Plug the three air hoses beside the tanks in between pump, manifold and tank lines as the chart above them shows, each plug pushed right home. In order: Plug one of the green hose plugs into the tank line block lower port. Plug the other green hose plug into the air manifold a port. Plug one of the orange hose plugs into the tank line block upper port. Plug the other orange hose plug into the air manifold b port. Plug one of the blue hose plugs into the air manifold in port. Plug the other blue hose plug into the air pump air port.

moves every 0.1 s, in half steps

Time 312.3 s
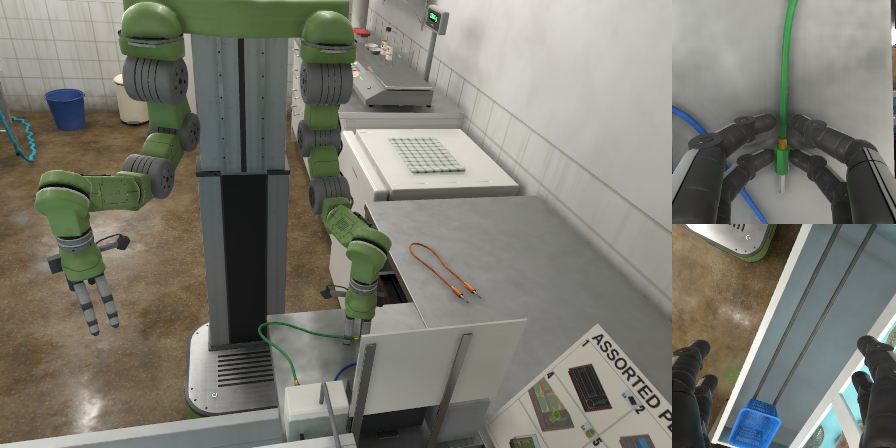C533 R391673435500600501561500421126t518426647i518574647m482574647r482426647e401638506 L528702450500600501509499600009t519512646i518486646m482484647r482513647e509652523

Li500504500m500499500r500501500
Lt500497499i500505498m500506498r500493498
Lt500489494i500517491m500520491r500479490
Lt500479488i500530482m500534482r500465481
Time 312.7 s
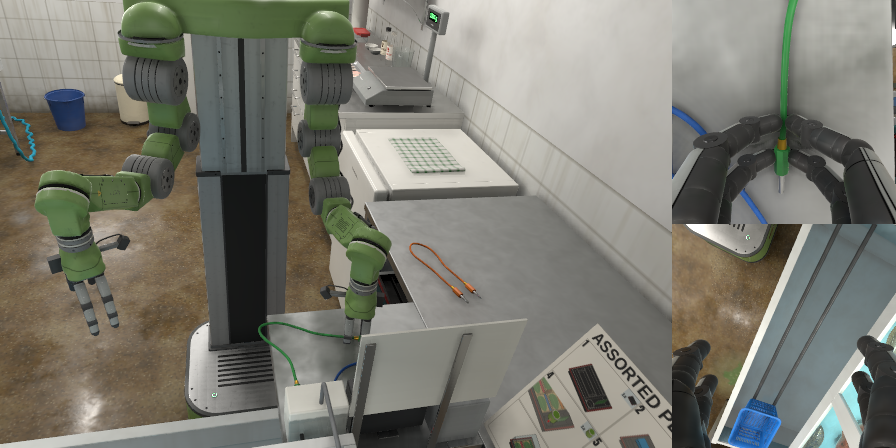C533 R391673435500600501561500421126t518426647i518574647m482574647r482426647e401638506 L528702450500600501509499600001t519508645i518491645m482486646r482511646e509653523

L501498502t500476486i500533479m500538478r500463476
L501488502t500475484i500535476m500540474r500461473
L501476502m500539475r500461474
L499462502t500476485i500533478m500538476r500462475
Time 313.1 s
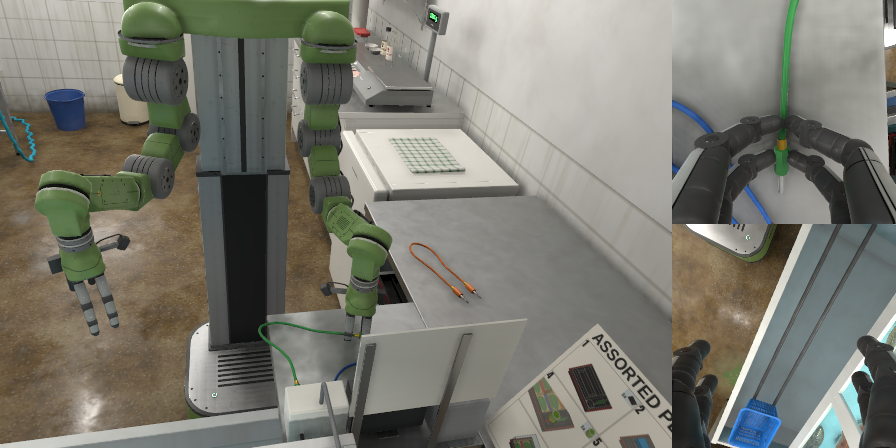C533 R391673435500600501561500421126t518426647i518574647m482574647r482426647e401638506 L528699450500600500509500600000t519507645i518492644m482486646r482510646e509652523

L499454502t500477486r500463476
L501454502m500538477
L501464502i500532479
L501478502m500537477r500464476
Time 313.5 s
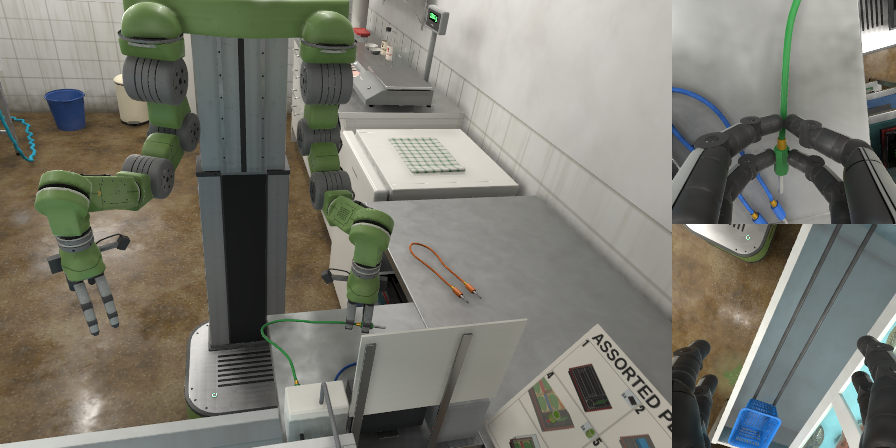C533 R391673435500600501561500421126t518426647i518574647m482574647r482426647e401638506 L528691450500600500509500600000t519507645i518492644m482486646r482510646e509648522

hold
Lm500537478r500464477
hold
L500500500500502500500t500474483i500537474m500542472r500459471
L502500493499512498500t500470479i500541467m500547465r500455464
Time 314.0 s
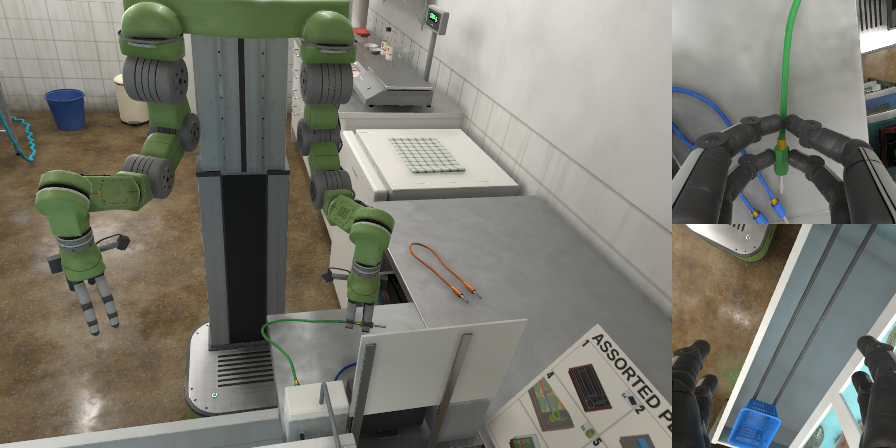C533 R391673435500600501561500421126t518426647i518574647m482574647r482426647e401638506 L528690450500600501510499600000t519507645i518492644m482486646r482510646e509647522

L503502489499522498500t500469478i500542466m500547464r500454463
L506502482499534498500
L507502478498546499500m500547464
L507500478498552499500
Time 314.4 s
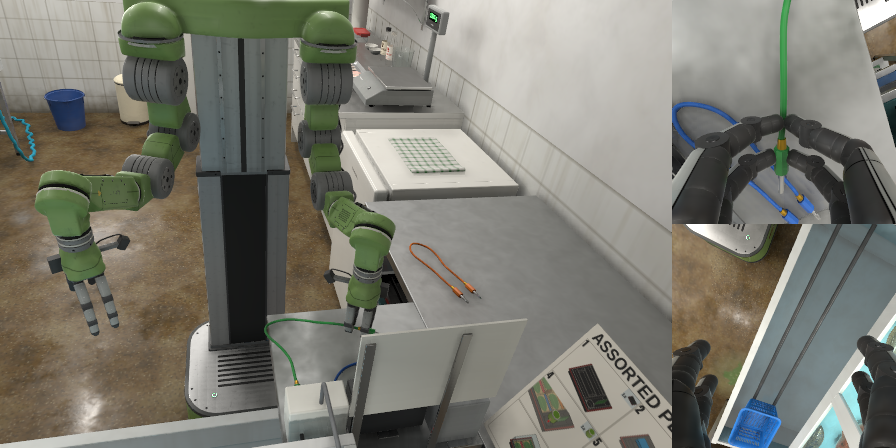C533 R391673435500600501561500421126t518426647i518574647m482574647r482426647e401638506 L529691446501600500534500594000t519507645i518492644m482486646r482510645e510646519

L507500478498554499500
L507498478498554499500
L507498480498554499500
L507498480498554499500
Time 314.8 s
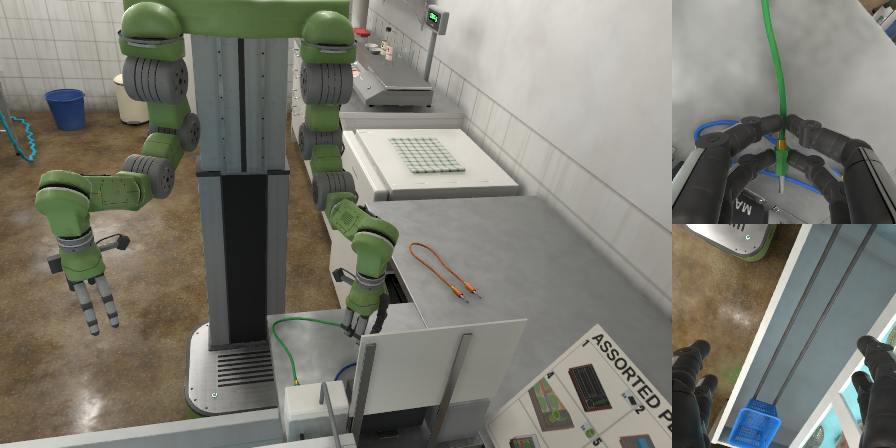C533 R391673435500600501561500421126t518426647i518574647m482574647r482426647e401638506 L531691441502600498568500573000t519507645i518492644m482486646r482510645e511644515

L507498478498554499500
L506498476498554499500
L507500478498552499500
L509498477496550499500
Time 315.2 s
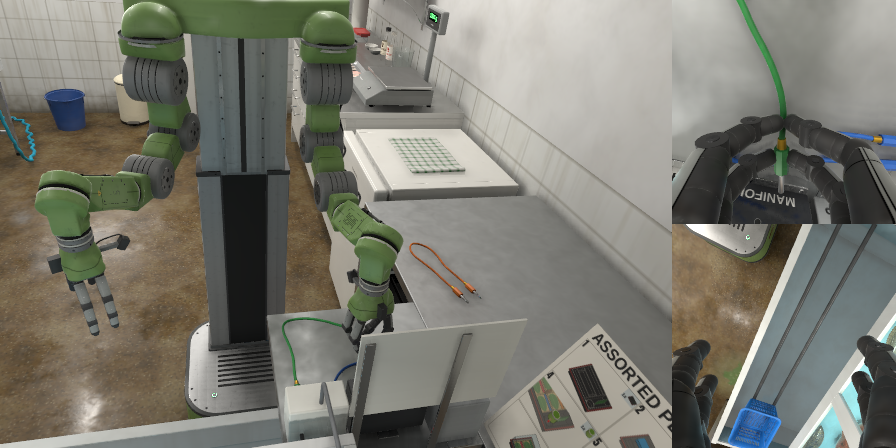C533 R391673435500600501561500421126t518426647i518574647m482574647r482426647e401638506 L532691435502600497592500540000t519507645i518492644m482486646r482510645e512642511

L510498475496544501500
L510498468498528501500
L512498466
L509498477
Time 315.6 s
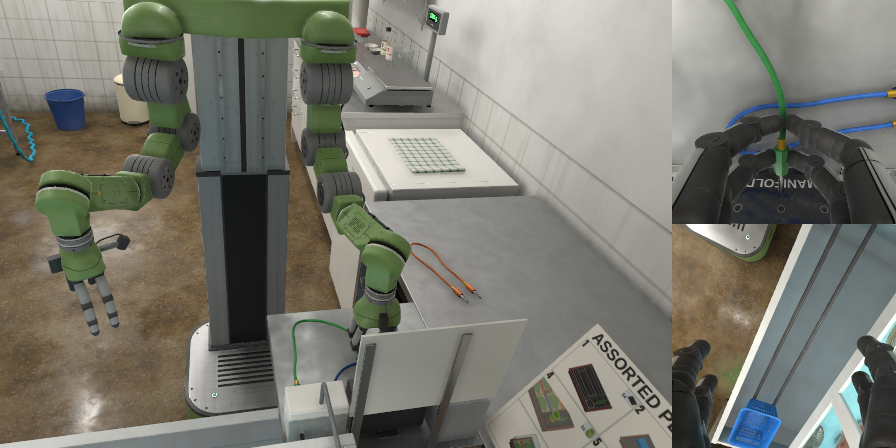C533 R391673435500600501561500421126t518426647i518574647m482574647r482426647e401638506 L534691428500600495598500519000t519507645i518492644m482486646r482510645e514639505

hold
hold
hold
hold
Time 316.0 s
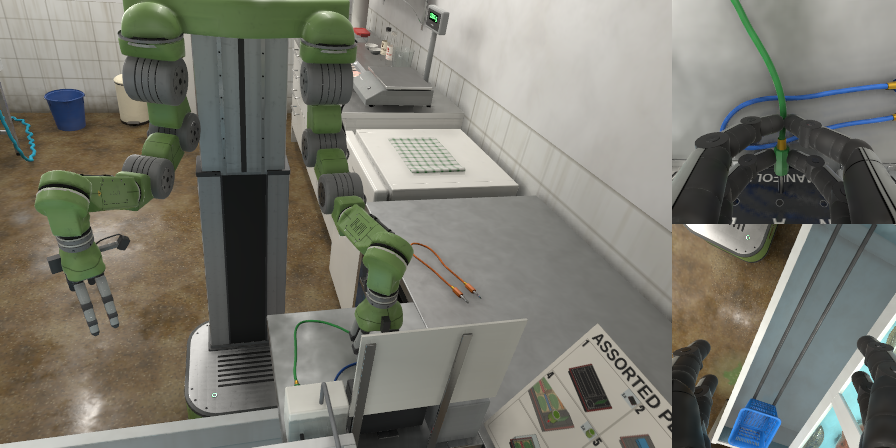C533 R391673435500600501561500421126t518426647i518574647m482574647r482426647e401638506 L535691427501600495598500519000t519507645i518492644m482486646r482510645e514639504

hold
L499498496504500501500e504502483
L499496488508500500500
L502494485
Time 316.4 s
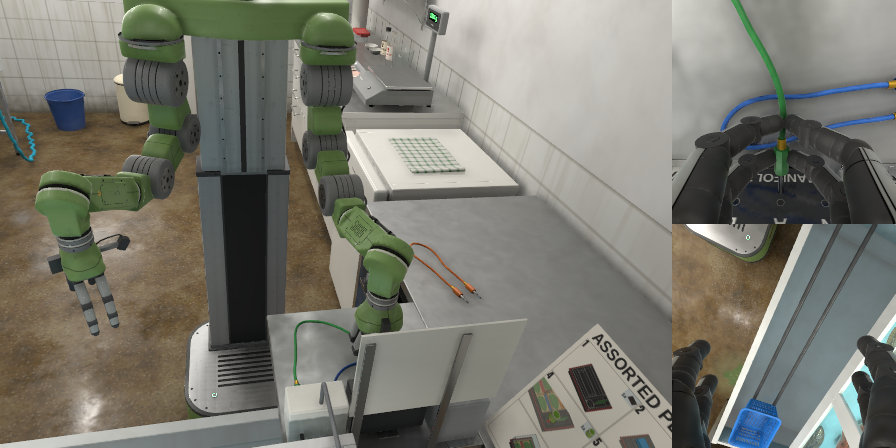C533 R391673435500600501561500421126t518426647i518574647m482574647r482426647e401638506 L535691426500600498598500519000t519507645i518492644m482486646r482510645e515639501

L504494484
L504498484
L504498483
L503498481
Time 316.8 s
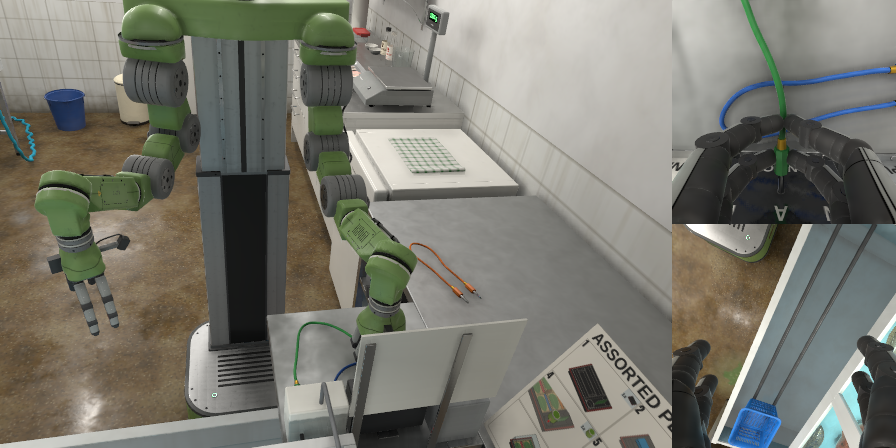C533 R391673435500600501561500421126t518426647i518574647m482574647r482426647e401638506 L536691422501600499598500520000t519507645i518492644m482486646r482510645e516636497

L505498478
L505498478
L508496473
L506500474
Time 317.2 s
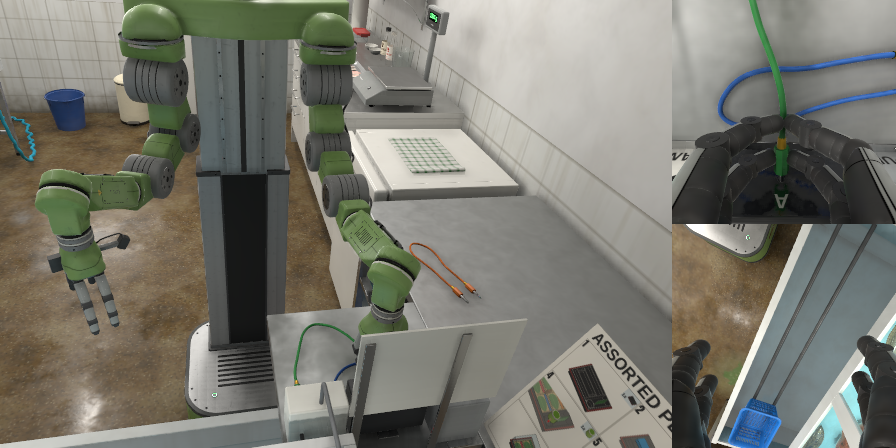C533 R391673435500600500561500421126t518426647i518574647m482574647r482426647e401638506 L536691418500600500598500520000t519507645i518492644m482486645r482510645e517634493

L507498471r500454463
L508498469
L506500476
hold
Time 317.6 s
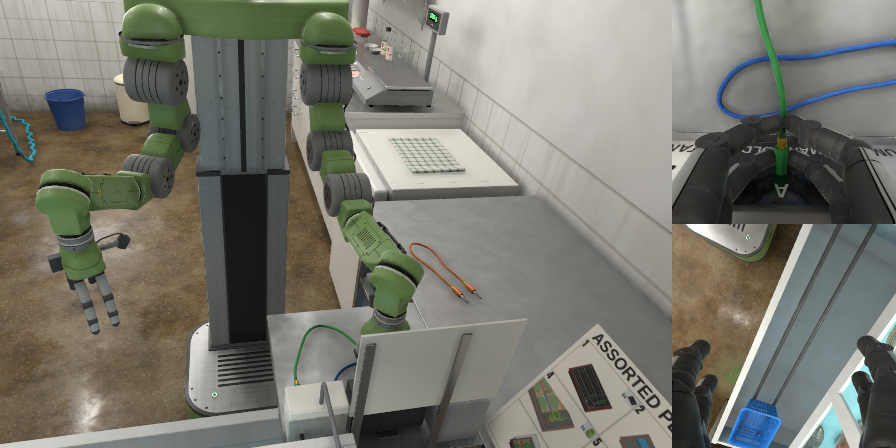C533 R391673436500600500561500421126t518426647i518574647m482574647r482426647e401638506 L537691415500600500598500520000t519507645i518492644m482486645r482510645e518632489

hold
L504498491
L501498498
L499500504
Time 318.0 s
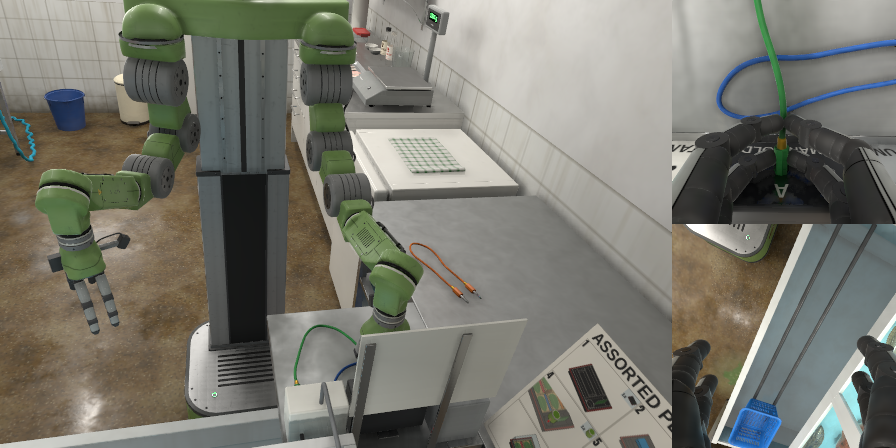C533 R391673435500600500561500421126t518426647i518574647m482574647r482426647e401638506 L537691415500600499598500520000t519507645i518492644m482487645r482510645e517633490

L498498507
L498498507
hold
hold
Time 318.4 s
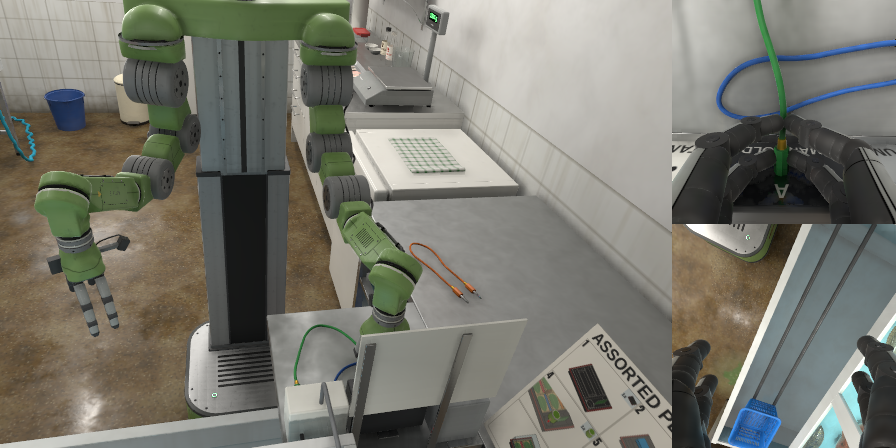C533 R391673435500600501561500421126t518426647i518574647m482574647r482426647e401638506 L537691416501600498598500520000t519507645i518492644m482487646r482510645e517634492

L499500504t499473481i500538471m500543469r500458468
L499500502t500490493i500519489m500524487r500478487
L499498502t500512500i500491500m500497499r500506499
L499496502t500520502i500481502m500486501r500517501
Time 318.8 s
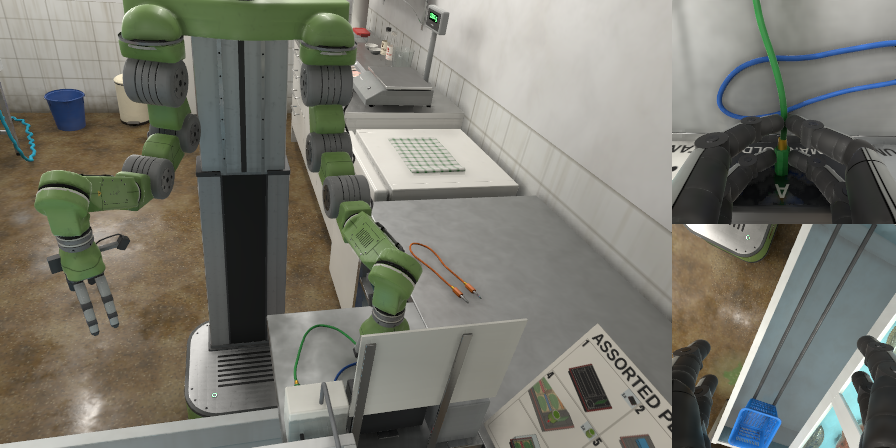C533 R391673435500600501561500421126t518426647i518574647m482574647r482426647e401638506 L537691416501600498598500520002t519510644i518492644m482486645r482512645e517633492

L501476510t499521503i500477503m500484501r500518501
L506456523t500511502i500485503
L521448548501498502500i500495501m500495501r500505501
L537450571501496502500t500499500m500500501
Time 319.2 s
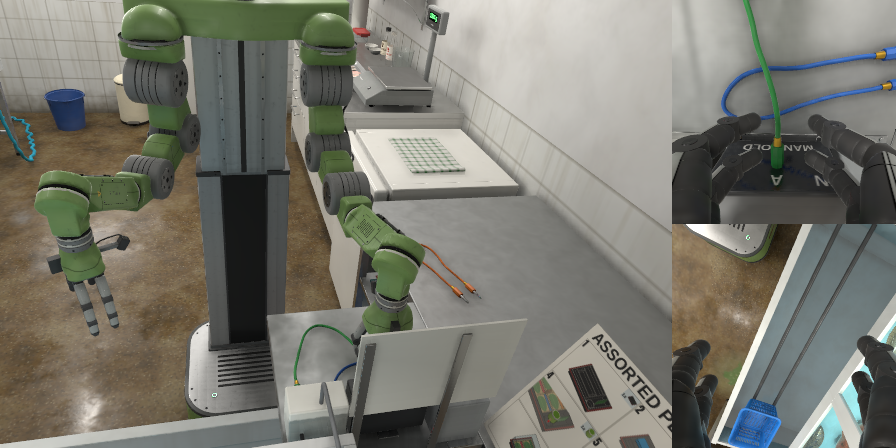C533 R391673435500600501561500421126t518426647i518574647m482574647r482426647e401638506 L538683421500600498598500520041t519528647i518472647m482471646r482529646e517633496

L553466585502492499500m500501500r500499500
L565488593502490499500
L570500595502490501500
L572504595502490501500
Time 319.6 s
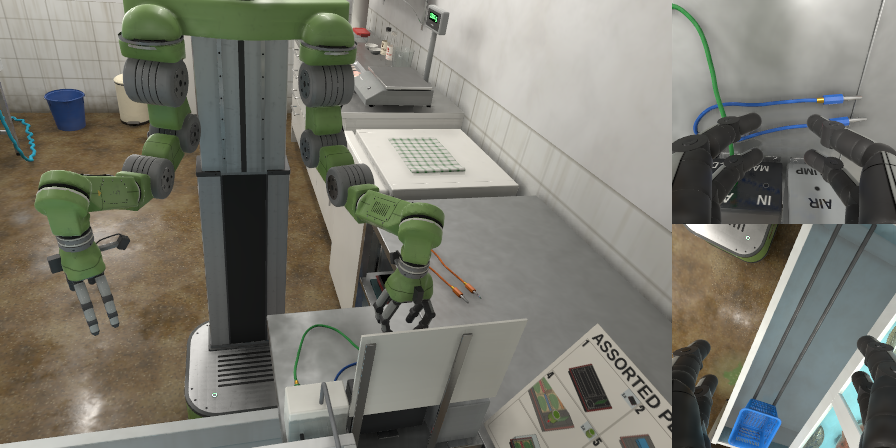C533 R391673435500600501561500421126t518426647i518574647m482574647r482426647e401638506 L551679440500600498596501526040t518528647i518472647m482473647r482528646e520635509

L572506595504488499500
L570506595504488499500
L570506595502488499500
L572506595502488499500
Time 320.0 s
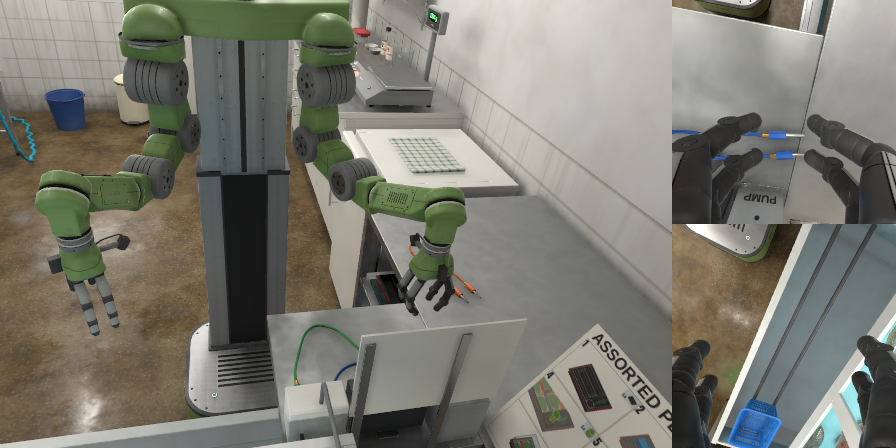C533 R391673435500600501561500421126t518426647i518574647m482574647r482426647e401638506 L566681459500600498594500535040t518528647i518472647m482473646r482528646e523638521

L572506595502486499500
L572506595502486499500
L570510595502488499500
L570514594502490499500
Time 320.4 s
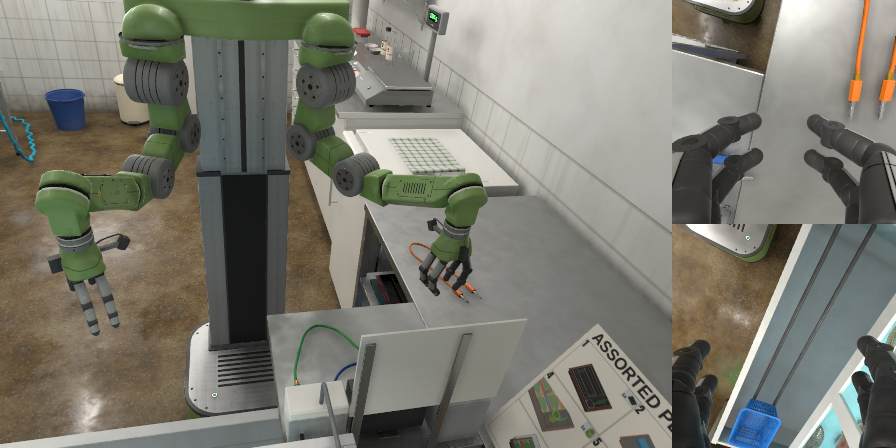C533 R391673435500600501561500421126t518426647i518574647m482574647r482426647e401638506 L582682479500600499590501543040t518528647i518472647m482473646r482528646e525639529

L564520587502490499500
L557524578502492499500
L545522563502494499500
L532518545502496499500
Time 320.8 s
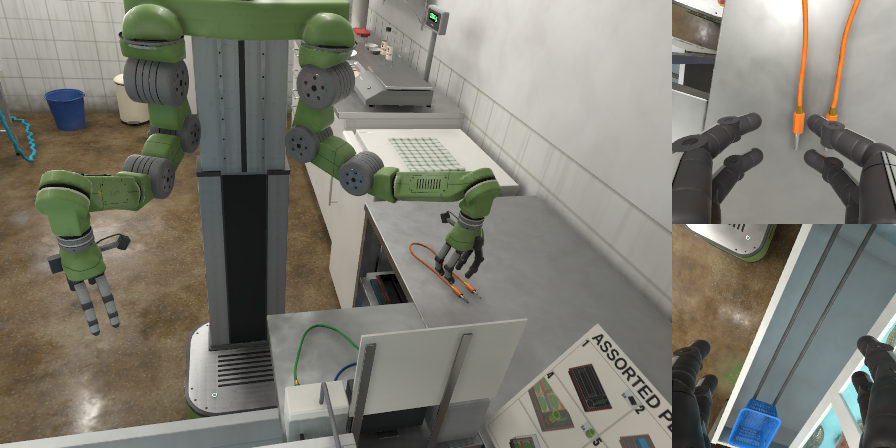C533 R391673435500600501561500421126t518426647i518574647m482574647r482426647e401638506 L594687496499600499587501549040t518528647i518472647m482473646r482528646e529640534

L517510525
hold
hold
hold
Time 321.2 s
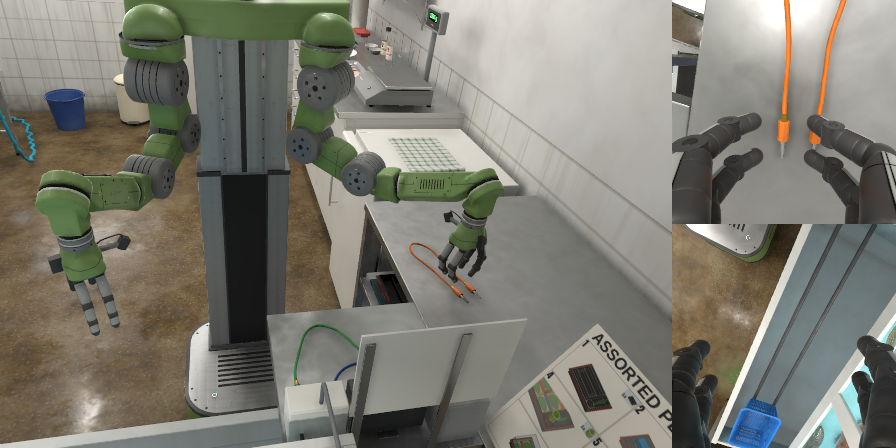C533 R391673435500600501561500421126t518426647i518574647m482574647r482426647e401638506 L597689499499600500587501549040t518528647i518472647m482473646r482528646e530641535

hold
L499514504499502498500t500497500i500504500m500503500r500498500
L498530507499504498500t500495500i500506500m500505500r500495500
L498548507500504500500t500495500i500506500
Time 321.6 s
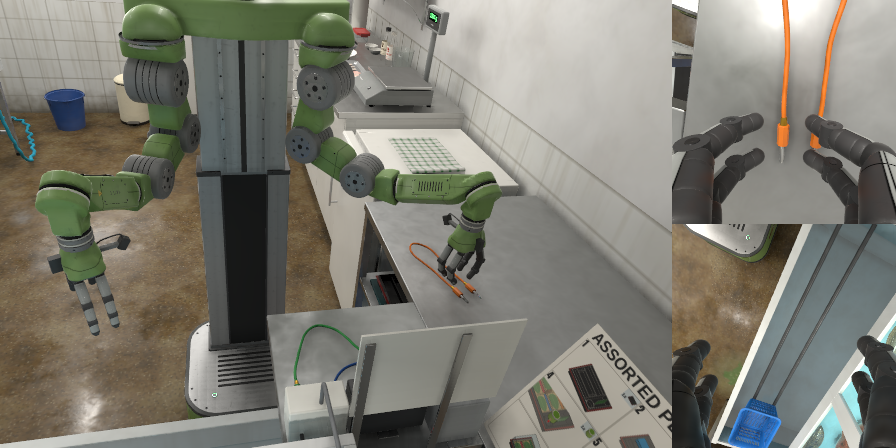C533 R391673435500600501561500421126t518426647i518574647m482574647r482426647e401638506 L596692499500600500588500548034t518525647i518475647m482475646r482526646e529643535

L499556504500504500500t500495500i500506500m500505500r500495500
L499548502499504498500t500495500i500506500m500505500r500495500
L499530502t500495500i500506500m500505500r500495500
L499512502t500495500i500506500m500505500r500495500
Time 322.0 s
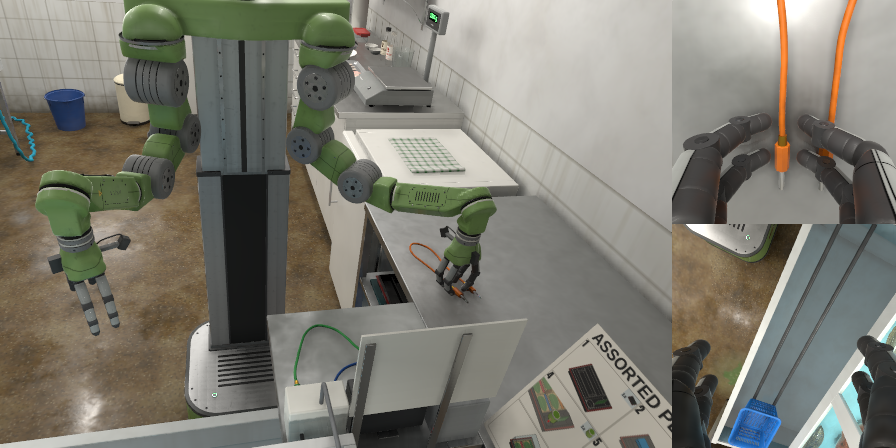C533 R391673435500600501561500421126t518426647i518574647m482574647r482426647e401638506 L597701500500600500589500546022t518519647i518481647m482480646r482521646e528647536

Lt500495500i500506500m500505500r500495500
L499502502t500495500i500506500m500505500r500495500
Lt500495500i500505500m500505500r500495500
Lt500496500m500505500r500495500
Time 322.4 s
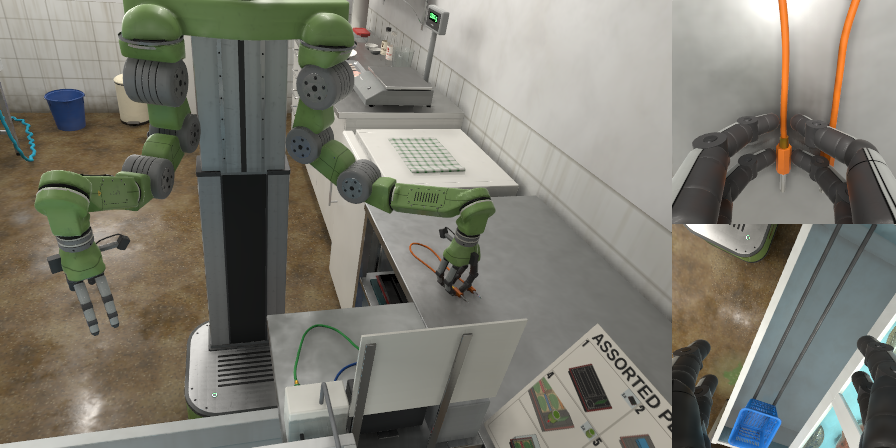C533 R391673435500600501561500421126t518426647i518574647m482574647r482426647e401638506 L596702500501600500589499546008t518512647i518488647m482486647r482515647e528647536

Lt500497498i500504498m500504498r500496498
Lt500488495i500518492m500518492r500482492
Lt500481491i500528485m500529485r500471485
Lt500477487i500533479m500535479r500465479
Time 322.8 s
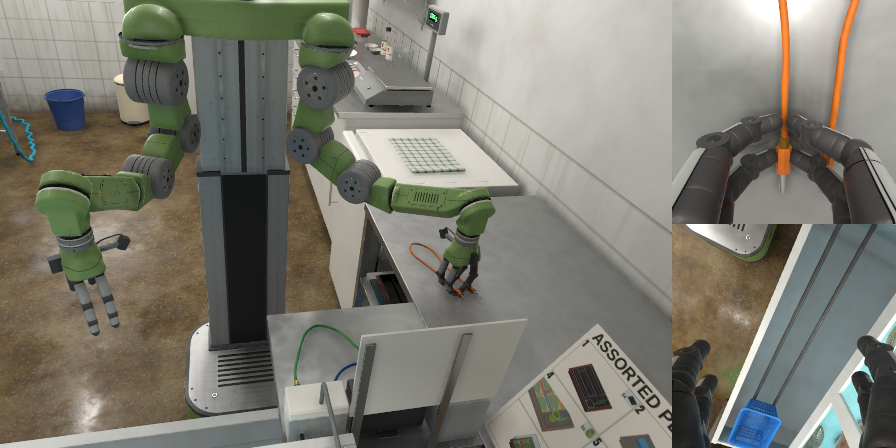C533 R391673435500600501561500421126t518426647i518574647m482574647r482426647e401638506 L596702500501600500589499546001t518508646i518491646m482488646r482512646e528648536

Lm500534480r500466480
Lt500480488i500531481m500531482r500469482
L499498502t500481489i500529483m500529484r500470484
L499490502t500482490i500528484m500528485r500472485
L498476501i500527485
L498462501t500483491m500527486r500473486
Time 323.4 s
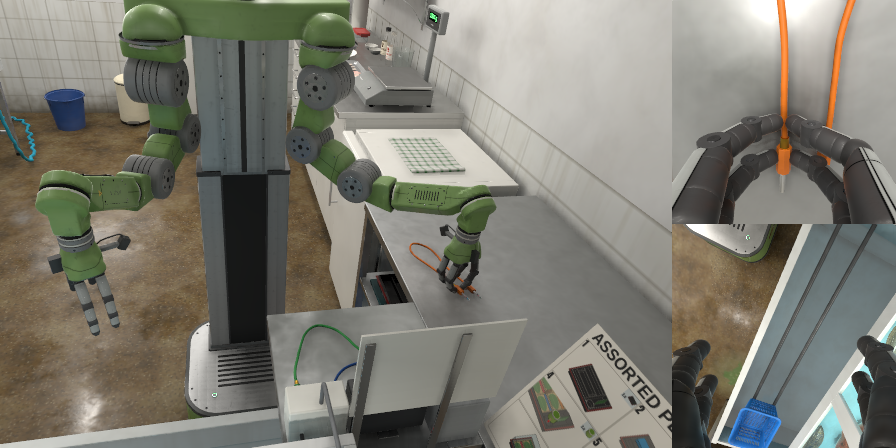C533 R391673435500600501561500421126t518426647i518574647m482574647r482426647e401638506 L596699500501600500589499546001t518508646i518491646m482488646r482513646e528647536

L498452501i500526485
L499454502
L501462502i500526486m500526486
L500478500i500525486m500526487r500474487
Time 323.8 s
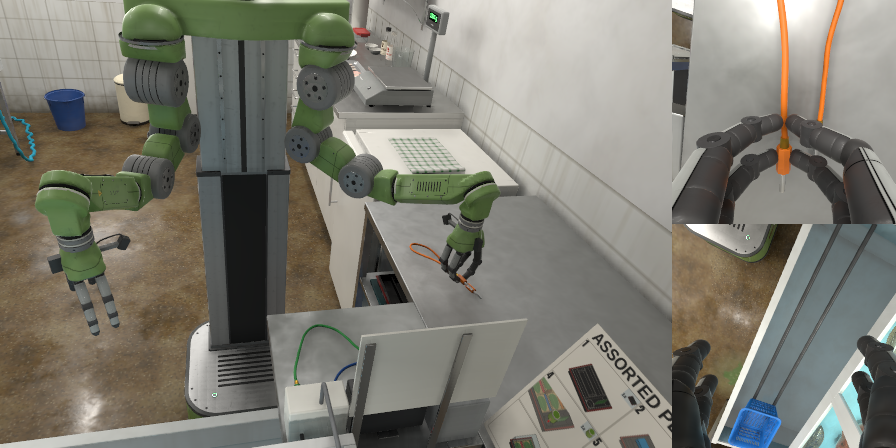C533 R391673435500600501561500421126t518426647i518574647m482574647r482426647e401638506 L597691500501600500589499546001t518508646i518491646m482488646r482512646e529643536

Lt500484491
hold
L499498502t500484492
L496498499t500480489i500530482m500531483r500469483
L480494487500502500500t500470480i500543467m500544468r500456468
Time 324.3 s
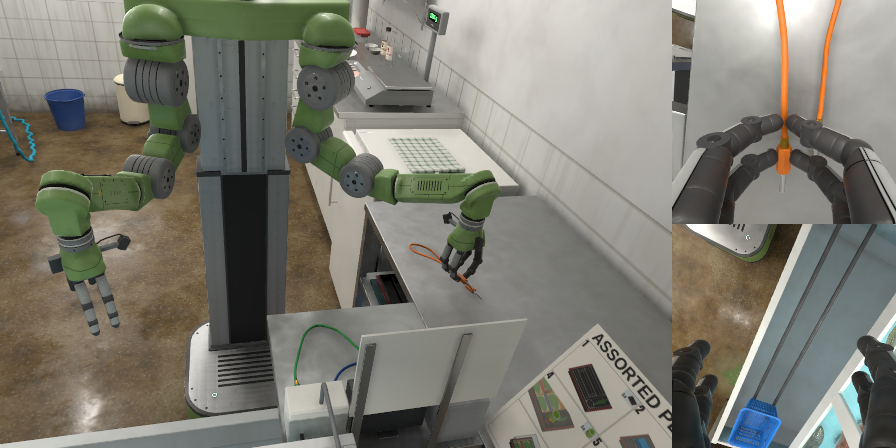C533 R391673435500600501561500421126t518426647i518574647m482574647r482426647e401638506 L596690499501600500589499546001t518509646i518491646m482488646r482513646e529643535

L461488471500504500500t500467476i500546462m500547463r500453463
L443486455500506500500
L427486442500508500500t500467476i500545462m500546463
L418488432500512500500r500452463
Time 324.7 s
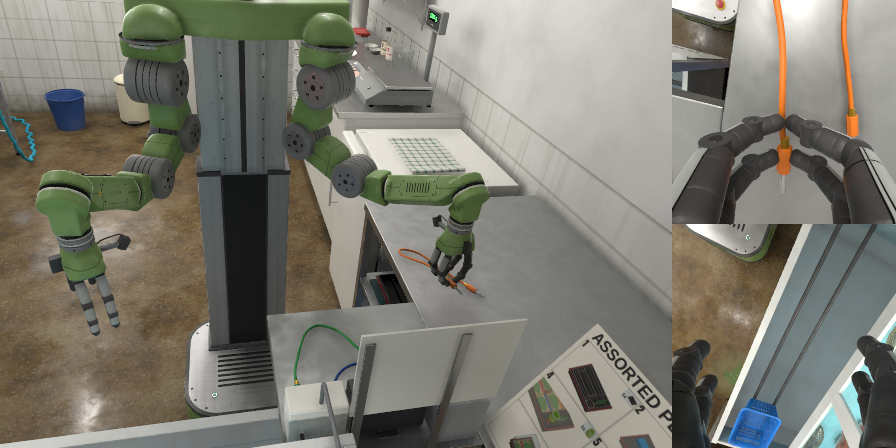C533 R391673435500600501561500421126t518426647i518574647m482574647r482426647e401638506 L585688490501600500591499542000t518508645i518493645m482489646r482512646e523643534

L414490429501514502500
L411494428499512502500
L411496428499512502500
L413498427499514502500
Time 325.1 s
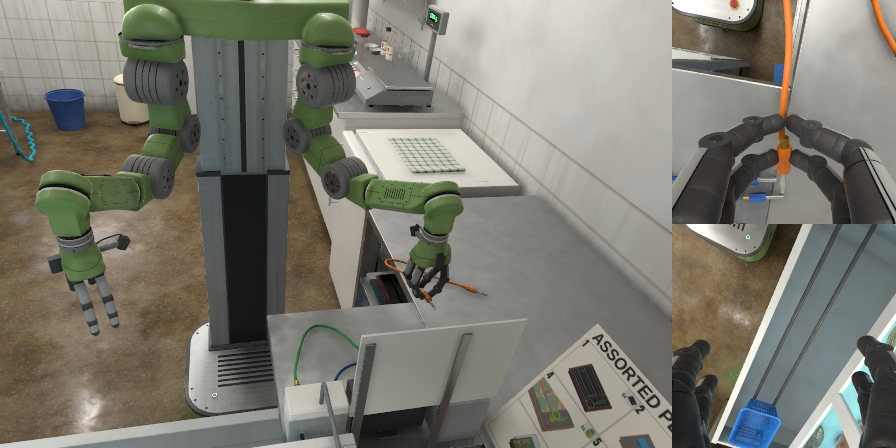C533 R391673435500600501561500421126t518426647i518574647m482574647r482426647e401638506 L566687474501600500594499533000t518508645i518494645m482489646r482512646e518643531

L413498427499514502500
L413500427498512501500
L412500430498512501500
L412498430499508502500
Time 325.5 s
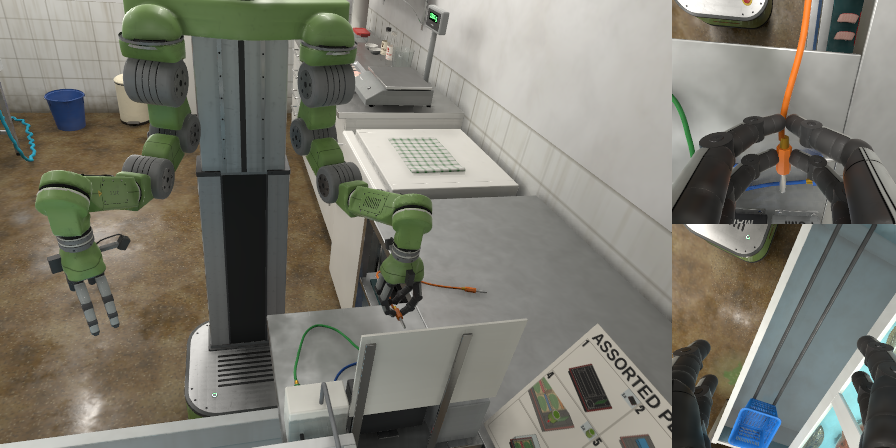C533 R391673435500600501561500421126t518426647i518574647m482574647r482426647e401638506 L548687458501600500597499524000t518508645i518494645m482489646r482512646e514644525

L413498427499504502500
L413498427
L413498427
L414500429
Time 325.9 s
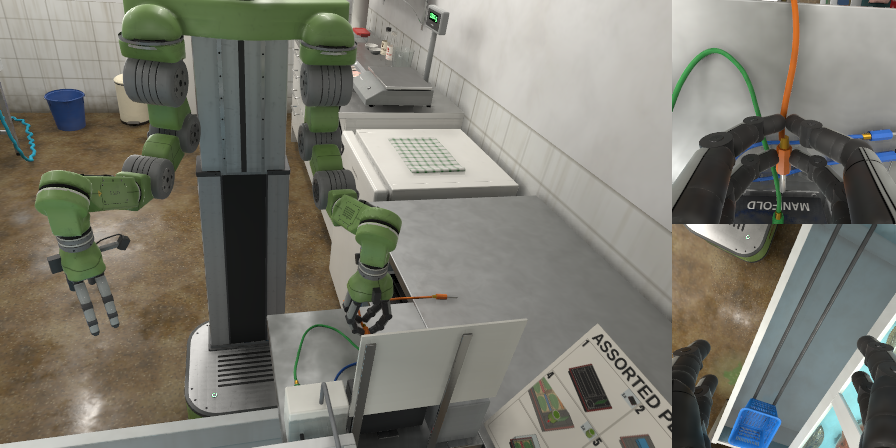C533 R391673435500600501561500421126t518426647i518574647m482574647r482426647e401638506 L531687444501600500598499522000t518508645i518494645m482489646r482512646e510644515

L415500429
L420504432
L428506438
L446512450
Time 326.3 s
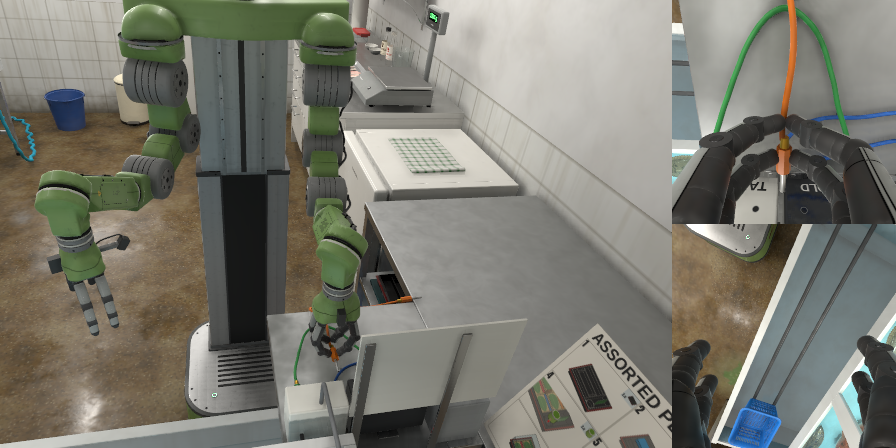C533 R391673435500600501561500421126t518426647i518574647m482574647r482426647e401638506 L511688427501600500598499522000t518508645i518494645m482489646r482512646e505642502

L464516464
L483512484
L497502497
hold
